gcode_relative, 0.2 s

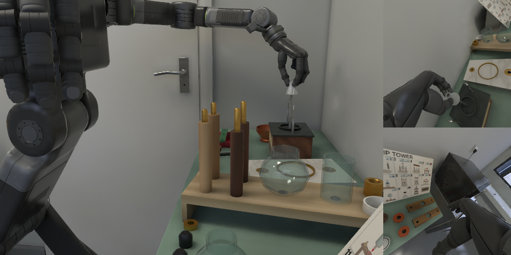R 288 -500 348, 0 0 -100, 50 -87 0, 96, tips 15 -12 123, 21 106 124, 4 106 125, -13 107 122, -28 104 102. L 587 282 239, 4 -5 -100, -82 58 -6, 9, tips 15 -35 124, 24 -59 125, 7 -59 125, -10 -43 56, -22 -42 51. Base. Camera 440 -759 377, -15 95 -26, 99 15 -3

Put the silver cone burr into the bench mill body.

T2 G91 G1 X0.0 Y0.4 Z-8.8 A0.0 B0.0 C0.0 S0.0
T2 M100 (thumb) 1.6 1.0 0.4
T2 M100 (middle) -0.8 -1.9 1.3
